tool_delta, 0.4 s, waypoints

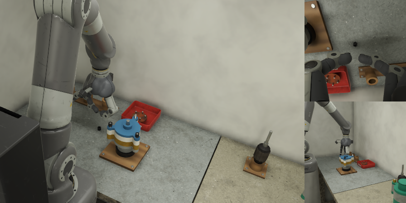R -117 769 970, 0 100 -1, -82 1 57, 13, tips 0 -20 158, 30 124 157, 0 17 160, -30 123 159. Camera 853, 7 58 81, 99 -11 0

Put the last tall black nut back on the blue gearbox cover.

R499501571499499500501t500500500i500500500m500500500r500502498
